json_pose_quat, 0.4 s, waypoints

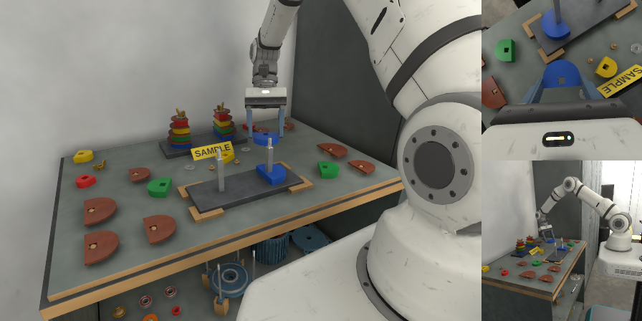R 573 -109 77, -44 24 -87, 50 87 -1, 71. Base. Camera -33 296 372, 78 -42 -46, -48 -88 -1
{"arm": {"position": [0.573, -0.109, 0.077], "rotation": [0.250, -0.251, -0.933, -0.062], "gripper": 0.071}, "base": [0.000, 0.000, 0.000]}

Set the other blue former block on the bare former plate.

{"arm": {"position": [0.523, -0.032, 0.130], "rotation": [0.230, -0.455, -0.852, -0.119], "gripper": 0.061}, "base": [0.001, 0.000, 0.001]}
